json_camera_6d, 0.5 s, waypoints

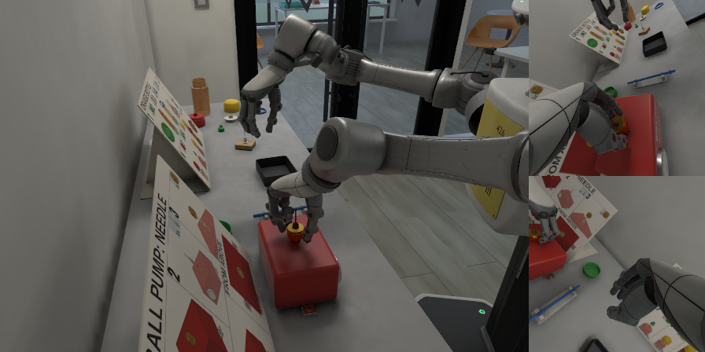R -5 -115 917, 3 88 48, -86 26 -43, 22, tips 15 32 134, 25 69 136, 6 70 135, -11 44 71. L 60 99 709, 3 88 47, 71 31 -63, 38, tips 14 -23 134, 26 -77 135, 6 -77 135, -11 -43 71. Base. Camera 546, -3 -88 -48
{"right": {"position": [-0.005, -0.115, 0.917], "rotation": [0.505, 0.405, -0.762, -0.863, 0.264, -0.432], "gripper": 0.022, "thumb": [0.015, 0.032, 0.134], "index": [0.025, 0.069, 0.136], "middle": [0.006, 0.070, 0.135], "ring": [-0.011, 0.044, 0.071]}, "left": {"position": [0.060, 0.099, 0.709], "rotation": [0.705, -0.354, 0.615, 0.709, 0.311, -0.633], "gripper": 0.038, "thumb": [0.014, -0.023, 0.134], "index": [0.026, -0.077, 0.135], "middle": [0.006, -0.077, 0.135], "ring": [-0.011, -0.043, 0.071]}, "base": [0.000, 0.000, 0.000]}

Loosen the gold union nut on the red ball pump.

{"right": {"position": [-0.005, -0.114, 0.918], "rotation": [0.505, 0.405, -0.762, -0.863, 0.262, -0.433], "gripper": 0.022, "thumb": [0.015, 0.032, 0.134], "index": [0.025, 0.069, 0.136], "middle": [0.006, 0.070, 0.135], "ring": [-0.011, 0.044, 0.071]}, "left": {"position": [0.059, 0.099, 0.709], "rotation": [0.989, 0.049, -0.143, -0.149, 0.477, -0.866], "gripper": 0.038, "thumb": [0.014, -0.024, 0.134], "index": [0.026, -0.077, 0.135], "middle": [0.006, -0.077, 0.135], "ring": [-0.011, -0.044, 0.070]}, "base": [0.000, 0.000, 0.000]}
